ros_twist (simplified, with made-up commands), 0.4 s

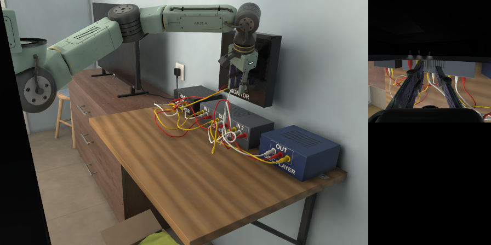R 863 -71 186, 26 32 -91, -4 -94 -34, 28. Base. Camera 148 -783 458, 53 76 -38, 83 -56 2

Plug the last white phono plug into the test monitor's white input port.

twist: {linear: {x: 0.007, y: 0.001, z: 0.000}, angular: {x: 0.01, y: 0.02, z: 0.00}}
gripper: {position: 0.000}
cmd_vel: {linear: {x: 0.000, y: 0.000}, angular: {z: 0.000}}
